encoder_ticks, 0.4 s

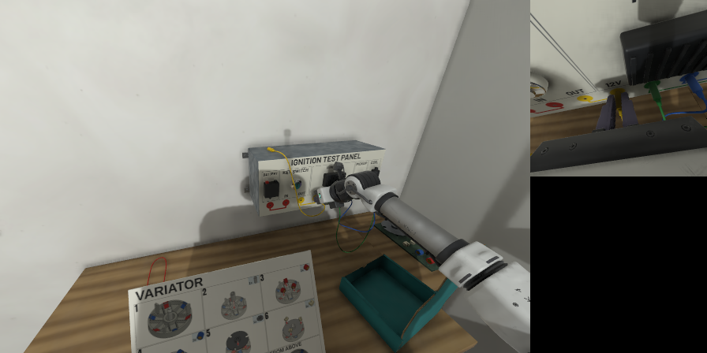R joints 85 100 -78 99 -82 49 5, 819 -249 285, 75 16 -64, 21 -98 0, 12. Torso joints 667. Base. Camera 260 -7 633, 91 -6 -41, -7 -100 0
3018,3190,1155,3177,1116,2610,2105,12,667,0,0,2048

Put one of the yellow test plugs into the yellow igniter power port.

2997,3188,1147,3160,1101,2593,2112,0,667,0,0,2048
